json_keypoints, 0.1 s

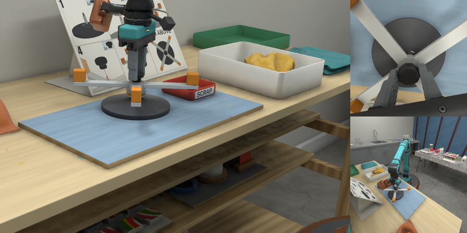R 700 0 102, 0 0 -100, 22 98 0, 33. Camera 457 1260 466, 11 -93 -34, -99 -13 5
{"arm": {"points": [700.0, -0.5, 221.6, 693.8, -26.2, 101.6, 705.7, 25.9, 101.7]}}

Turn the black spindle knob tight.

{"arm": {"points": [700.7, -0.6, 221.6, 684.5, -14.0, 101.6, 716.7, 13.7, 101.7]}}
